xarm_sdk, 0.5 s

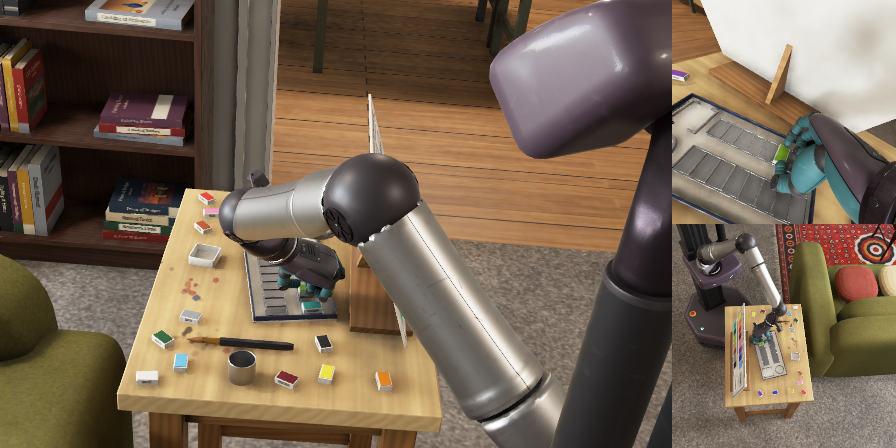R 632 -5 17, 31 -11 -95, -32 -95 0, 13, tips 17 26 107, 17 66 108, 7 43 71, -10 40 64, -21 39 58. Base. Camera -326 554 818, 72 -45 -52, -48 -87 9
arm.set_servo_cartesian([631.8, -5.0, 17.0, 179.9, -19.0, -18.6])
arm.set_gripper_position(118)
arm.move_thumb(17.1, 25.9, 107.0)
arm.move_index(17.3, 65.6, 108.3)
arm.move_middle(6.6, 43.0, 71.3)
arm.move_ring(-9.8, 39.8, 63.5)
arm.move_little(-20.9, 39.1, 57.7)
base.move(0.0, 0.0, 0.0)

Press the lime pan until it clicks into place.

arm.set_servo_cartesian([631.1, -2.3, 14.2, 180.0, -0.7, -18.8])
arm.set_gripper_position(57)
arm.move_thumb(17.2, 31.3, 106.2)
arm.move_index(17.5, 60.9, 108.2)
arm.move_middle(6.5, 43.4, 74.0)
arm.move_ring(-10.0, 39.7, 66.0)
arm.move_little(-20.6, 39.3, 60.0)
